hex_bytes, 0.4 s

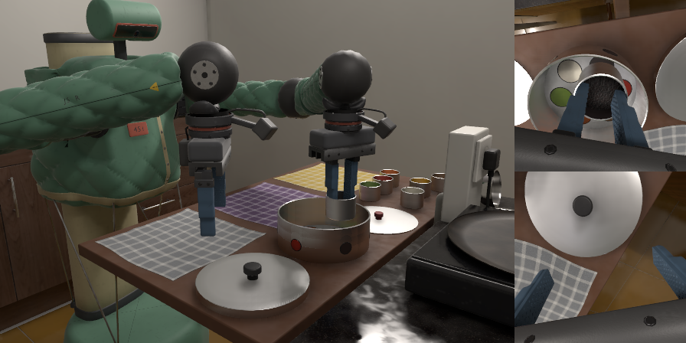R -71 233 627, 0 100 0, -5 0 -100, 110. L 146 248 744, 0 100 0, -89 0 -46, 27. Base. Camera 1146, 0 26 97, 100 2 0

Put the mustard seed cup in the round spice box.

800800800800800800000803811805800800800B47800800800
